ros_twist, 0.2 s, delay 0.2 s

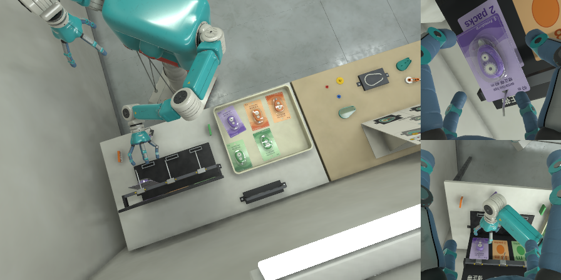R 333 -69 497, 0 0 -100, 0 100 0, 126, tips 0 -73 123, 72 0 123, 0 72 123, -72 0 123. L 610 177 162, 79 55 -28, -62 73 -29, 90, tips 0 52 123, 51 0 123, 0 -51 123, -51 0 123. Base. Camera 567 465 1201, -14 -5 -99, -37 93 0

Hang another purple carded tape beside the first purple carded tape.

right_twist: {linear: {x: 0.000, y: 0.000, z: 0.000}, angular: {x: 0.00, y: 0.00, z: 0.00}}
right_gripper: {position: 0.126}
right_thumb: {thumb_x: 0.000, thumb_y: 0.000, thumb_z: 0.000}
right_index: {index_x: 0.000, index_y: 0.000, index_z: 0.000}
right_middle: {middle_x: 0.000, middle_y: 0.000, middle_z: 0.000}
right_ring: {ring_x: 0.000, ring_y: 0.000, ring_z: 0.000}
left_twist: {linear: {x: -0.085, y: 0.070, z: -0.007}, angular: {x: 0.20, y: 0.91, z: -0.62}}
left_gripper: {position: 0.090}
left_thumb: {thumb_x: 0.000, thumb_y: 0.000, thumb_z: 0.000}
left_index: {index_x: 0.000, index_y: 0.000, index_z: 0.000}
left_middle: {middle_x: 0.000, middle_y: 0.000, middle_z: 0.000}
left_ring: {ring_x: 0.000, ring_y: 0.000, ring_z: 0.000}
cmd_vel: {linear: {x: 0.000, y: 0.000}, angular: {z: 0.00}}
